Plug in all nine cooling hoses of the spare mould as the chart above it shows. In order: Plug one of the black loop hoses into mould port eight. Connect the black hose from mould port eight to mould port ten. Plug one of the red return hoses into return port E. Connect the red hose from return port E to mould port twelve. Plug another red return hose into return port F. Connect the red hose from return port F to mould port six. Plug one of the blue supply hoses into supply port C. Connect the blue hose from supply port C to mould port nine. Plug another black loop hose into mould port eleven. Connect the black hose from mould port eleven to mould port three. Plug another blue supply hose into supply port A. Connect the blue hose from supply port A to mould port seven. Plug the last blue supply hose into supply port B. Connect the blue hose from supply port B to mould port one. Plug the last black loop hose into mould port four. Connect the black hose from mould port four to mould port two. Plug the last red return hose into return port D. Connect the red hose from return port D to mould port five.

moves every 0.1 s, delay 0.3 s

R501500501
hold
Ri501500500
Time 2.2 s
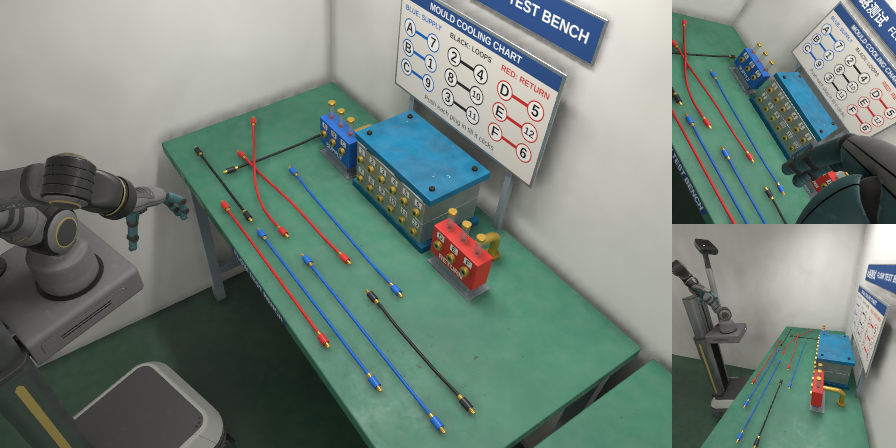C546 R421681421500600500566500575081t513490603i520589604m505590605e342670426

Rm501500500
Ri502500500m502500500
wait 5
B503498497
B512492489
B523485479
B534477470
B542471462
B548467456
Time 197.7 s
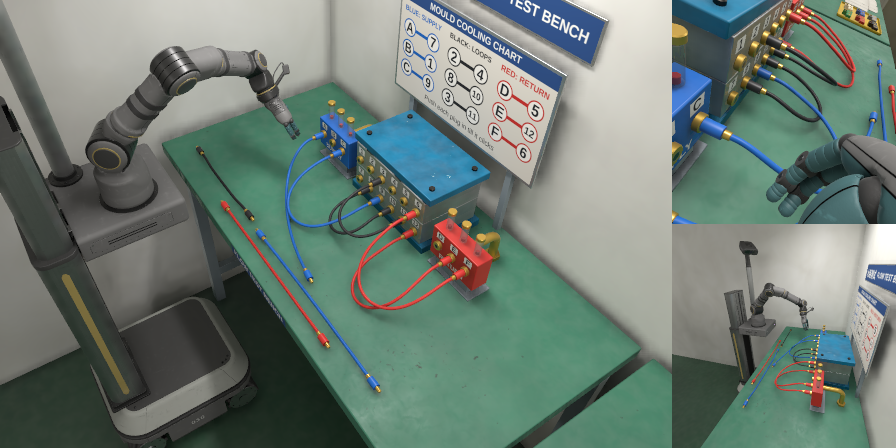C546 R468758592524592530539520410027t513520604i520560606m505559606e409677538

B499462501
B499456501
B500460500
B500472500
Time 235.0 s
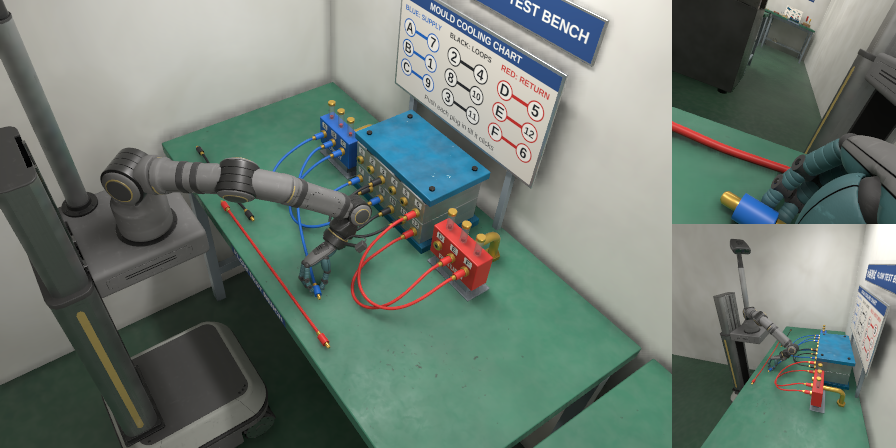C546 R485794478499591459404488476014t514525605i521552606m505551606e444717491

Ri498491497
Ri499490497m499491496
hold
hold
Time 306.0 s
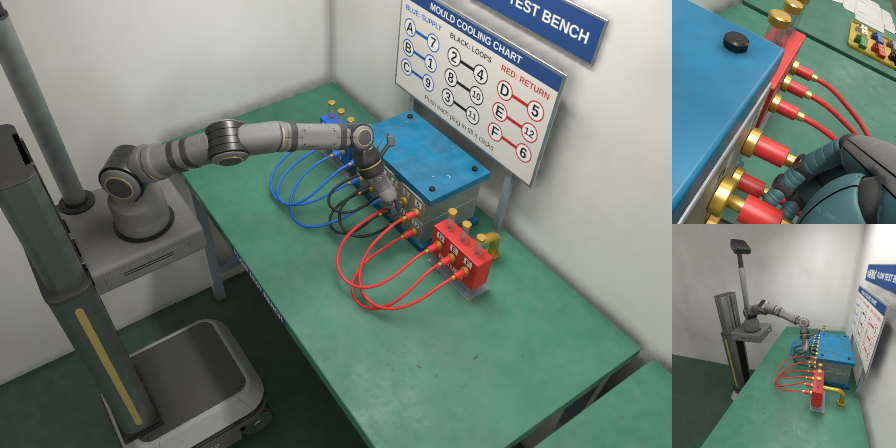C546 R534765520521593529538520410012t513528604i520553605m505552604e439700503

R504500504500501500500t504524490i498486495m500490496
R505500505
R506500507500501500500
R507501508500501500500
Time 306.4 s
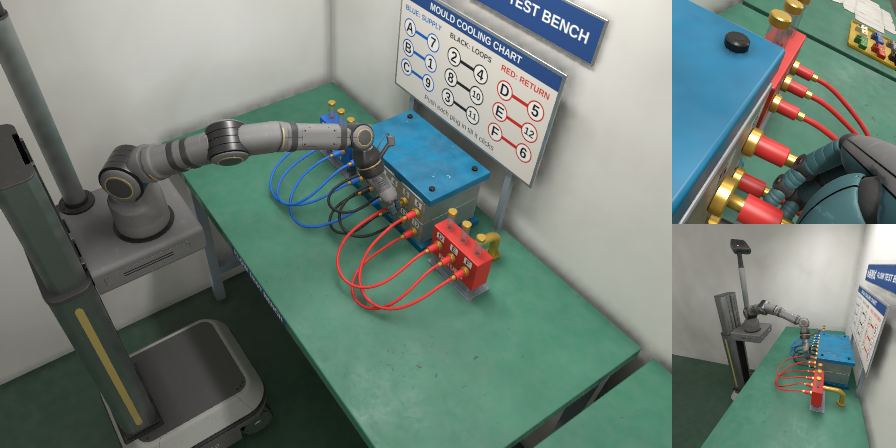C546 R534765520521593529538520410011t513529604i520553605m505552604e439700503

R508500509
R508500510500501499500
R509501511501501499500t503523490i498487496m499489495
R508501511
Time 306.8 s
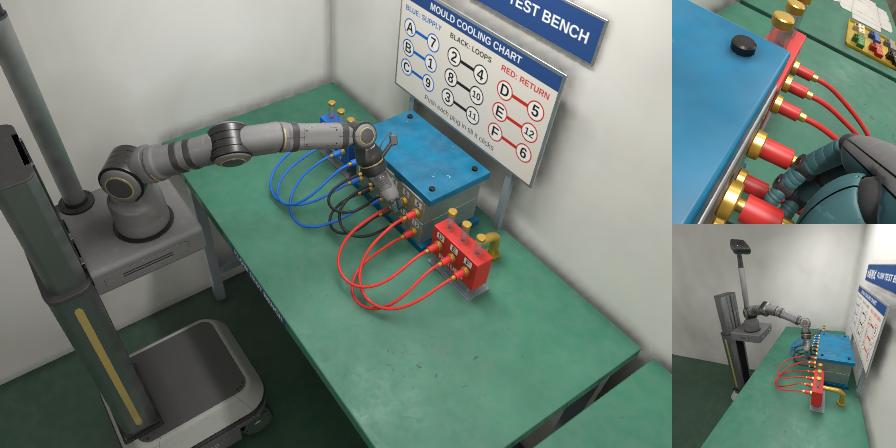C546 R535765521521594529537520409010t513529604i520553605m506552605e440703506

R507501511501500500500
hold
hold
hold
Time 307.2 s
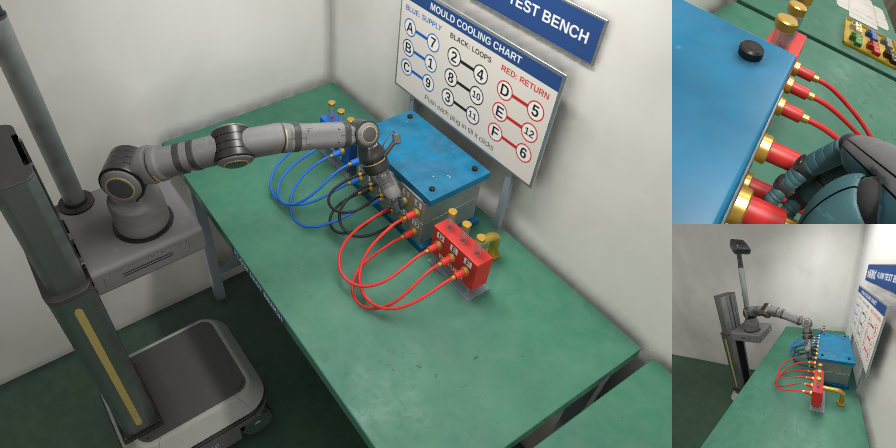C546 R537765522522594528534519408010t510531603i520554606m504554605e441706508

hold
R502500503500499499500
R499500498500500499500
R498500497
R498500497501500500500t504516493i499489496m500490496
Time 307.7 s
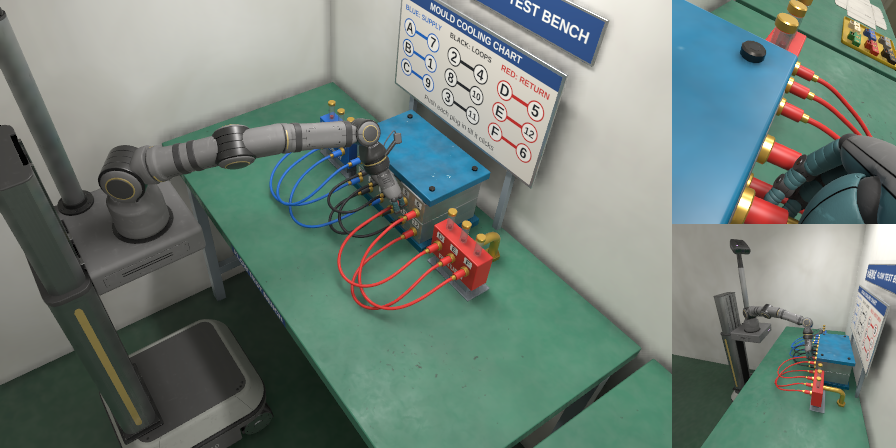C546 R537765522521594527534519408010t509532603i519554606m504555605e442708510

R498499498t500506498i499497499m500497499
Rt499500500i499501500m499501500
Rt499500500i499502500m499502500
Rt499499500i500502500m499503500
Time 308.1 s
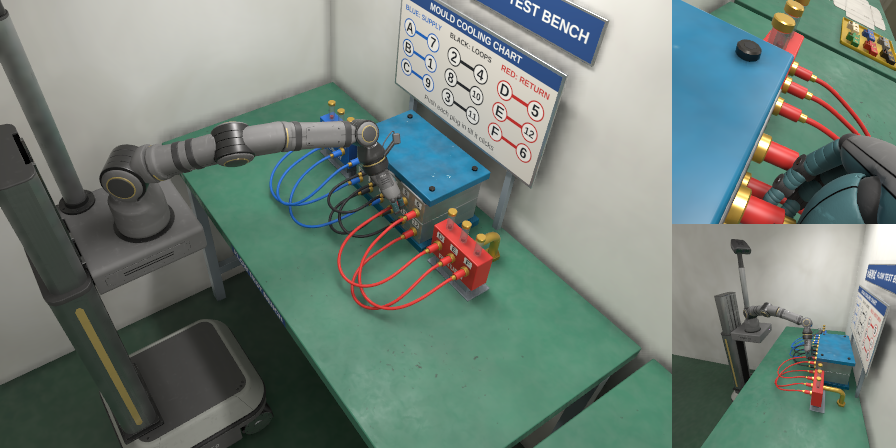C546 R536765522522594527534519408010t511531603i520554606m505554605e441705508

Rt499499499i500503500m500503500
R500500500t500493500i500505500m500505500
Rt501491500i500503500m501503500
Rt502492501m501501500
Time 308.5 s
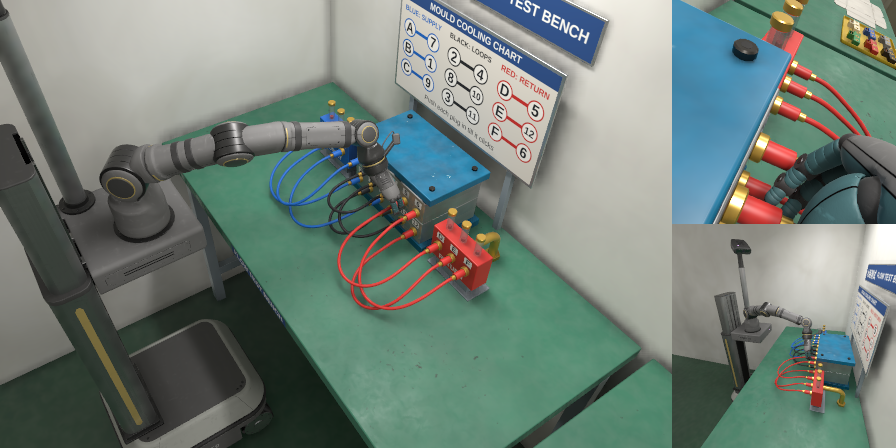C546 R536764521522594528534520408015t510529604i519556606m504556606e441704507

Rt502496501
R499497499m501499500
R497484496t501500500
R493470491
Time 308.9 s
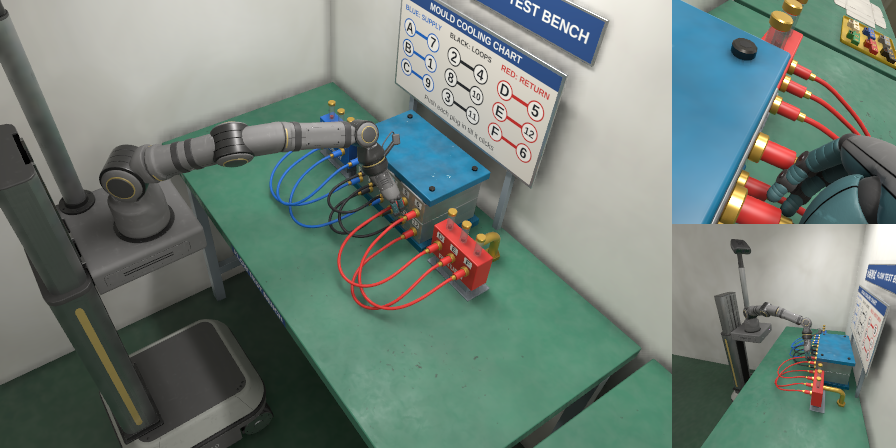C546 R536765521522594528534520408027t511521604i520560606m504560606e441704507

R482460483
R471457477t500497500i500502500m500502500
R461461472t500492500i500507500m500508500
R454467470t500489500i500511500m500511500
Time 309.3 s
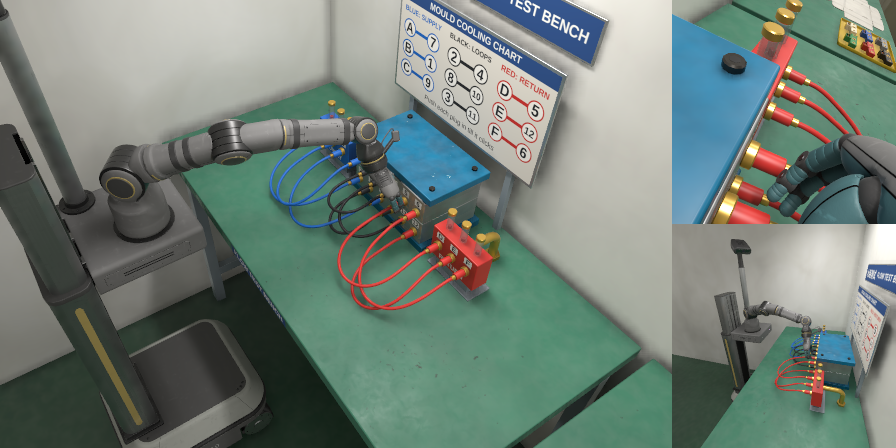C546 R535760520522594528534520408027t512520604i520560606m505559606e440701505

R451471469
R449473469
R449474468
R449474468
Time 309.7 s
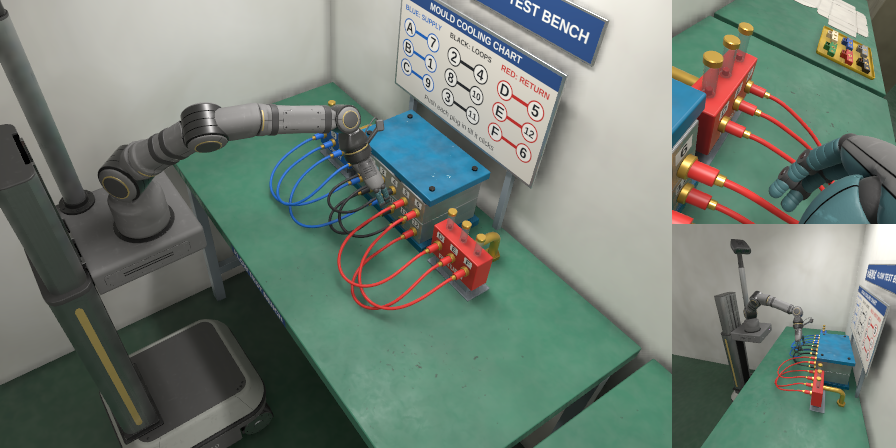C546 R523746511523593528534519408040t512513604i520566606m505566606e428683495

R450474468
R451475470
R457478474
R466482479
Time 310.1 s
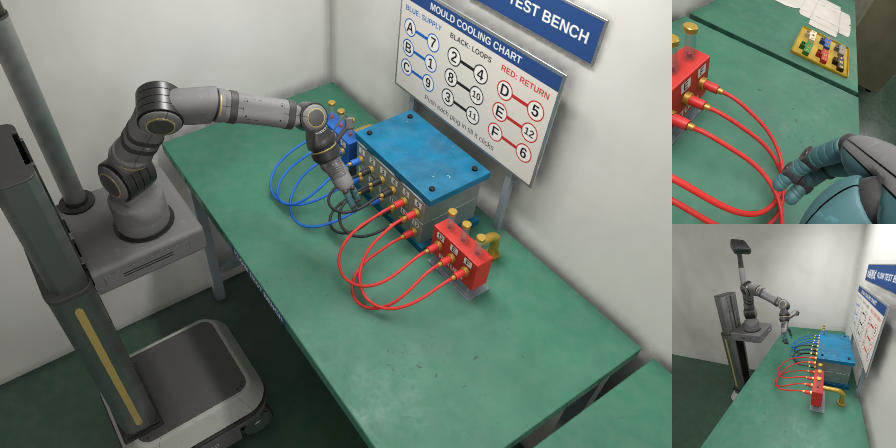C546 R504736499523593528534519408049t512509604i520571606m505570606e409668492

R480489487
hold
hold
hold
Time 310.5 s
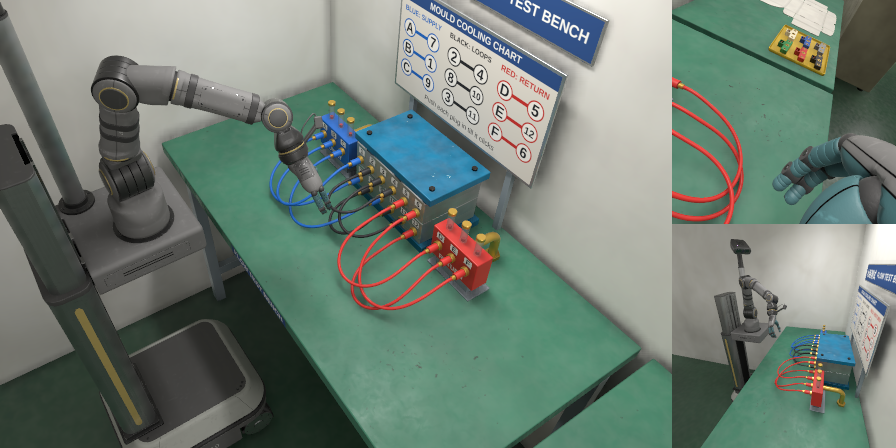C546 R488728490522593528534519408050t512508604i520571606m505570606e391660500

hold
hold
hold
hold
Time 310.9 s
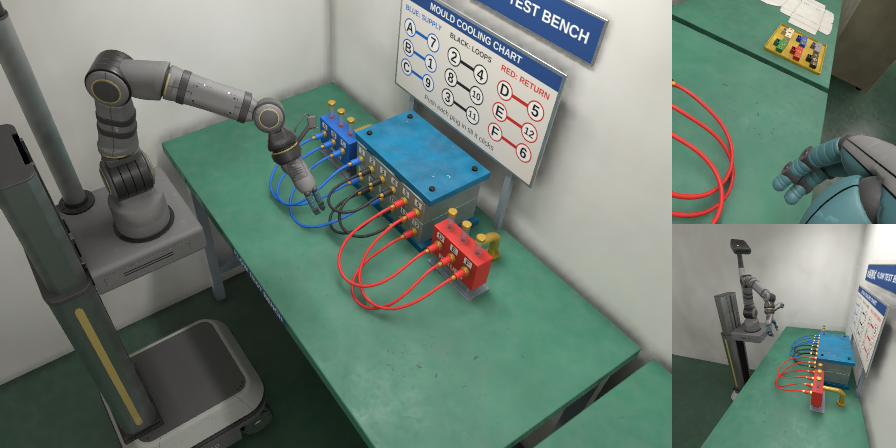C546 R486727488522594528534520408050t512508604i520571606m505570606e389659503

hold
hold
hold
hold
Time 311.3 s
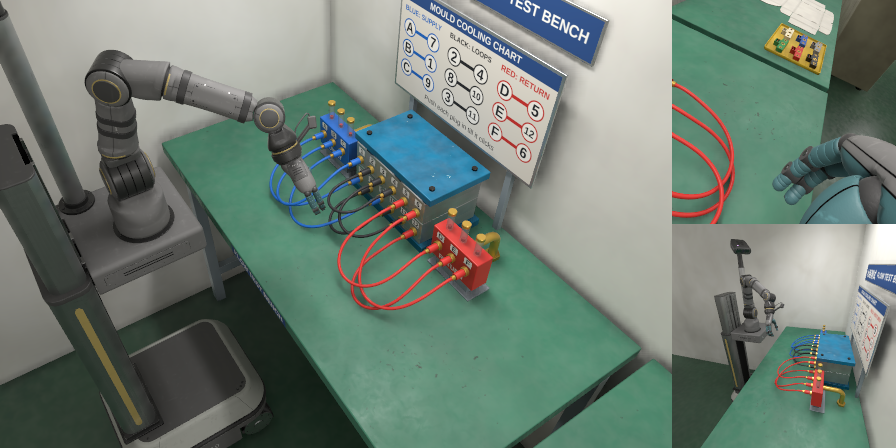C546 R486727488522594528534520408050t512508604i520571606m505570606e389659503

hold
hold
hold
hold
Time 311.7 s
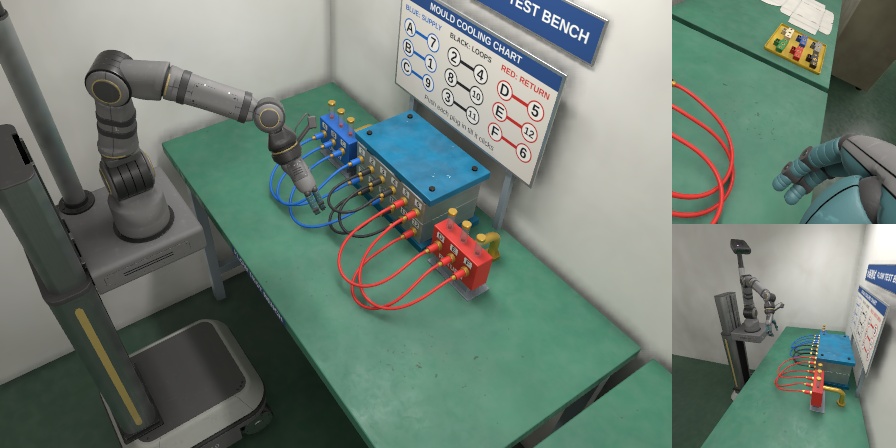C546 R486727488522594528534520408050t512508604i520571606m505570606e389659503

done
